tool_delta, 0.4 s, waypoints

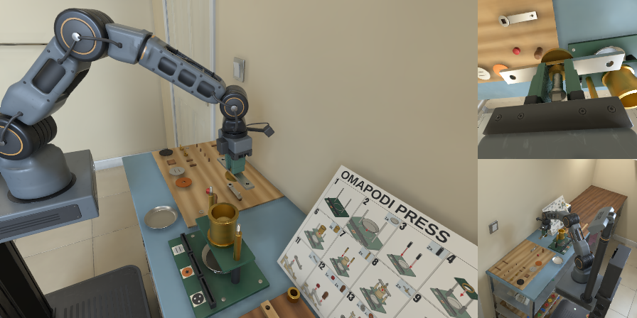R 7 370 612, 5 100 4, 50 1 -86, 22. Base. Camera 557, 2 49 87, 100 -5 0

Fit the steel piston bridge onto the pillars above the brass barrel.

R410620435499500503490 B500500500
